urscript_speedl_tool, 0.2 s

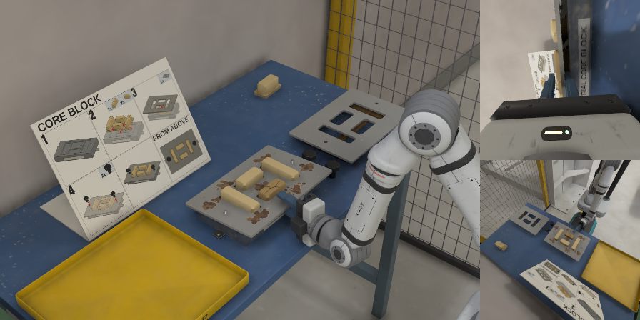R 96 1061 1270, -61 6 79, 4 100 -4, 19. Base. Camera 1124, 0 59 80, 100 1 0

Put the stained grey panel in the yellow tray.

speedl(in_tool([-0.002, -0.008, 0.007, -0.33, -0.01, -0.08]), a=5)
rq_move(212)
set_base([0.000, 0.000, 0.00])
